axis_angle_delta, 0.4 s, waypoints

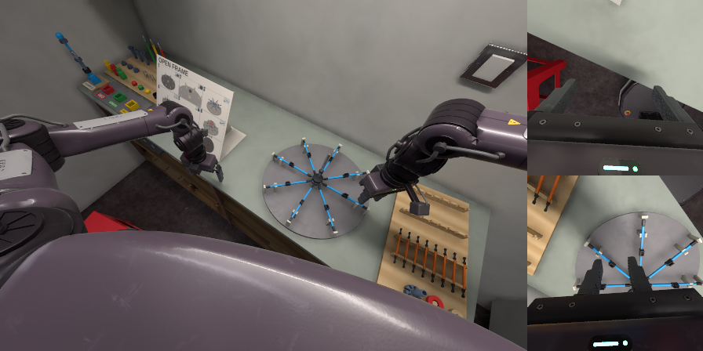R 420 -211 966, 0 0 -100, -46 89 0, 36. L 436 333 828, 0 0 -100, 0 -100 0, 110. Base. Camera 121 18 1484, 49 13 -86, 26 -96 0

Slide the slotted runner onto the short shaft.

right position: -10.1 -11.5 -4.7; rotation: 0.01 0.01 1.00 26.3
left position: 0.0 -0.1 0.0; rotation: 0.37 -0.93 -0.05 0.1
base: 0.0 0.0 0.0
